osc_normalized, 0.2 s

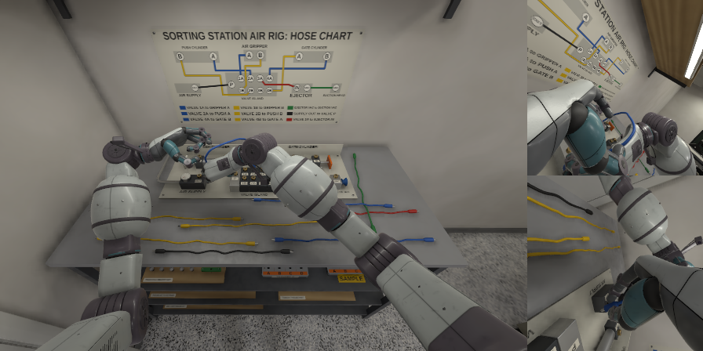R 677 175 114, 59 30 -75, -40 91 4, 0, tips 21 48 152, 34 73 155, 8 62 153. L 653 190 243, -33 -92 -20, -91 37 -21, 36, tips 23 -20 140, 23 -97 141, 8 -54 93. Base. Head 0 45. Camera 121 -1 663, 71 0 -71, 0 -100 0

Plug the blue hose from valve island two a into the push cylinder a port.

[0.000, 0.000, 0.000, 0.000, 0.000, 0.000, 1.00, 0.000, 0.006, 0.000, -0.006, -0.010, 0.002, 0.000, 0.000, 0.000, -0.001, 0.173, 0.013, 0.000, 0.000, 0.000, 0.40, 0.012, -0.002, 0.003, 0.000, 0.000, 0.000, 0.000, 0.000, 0.000, 0.000, 0.000, 0.000, 0.000, 0.000]
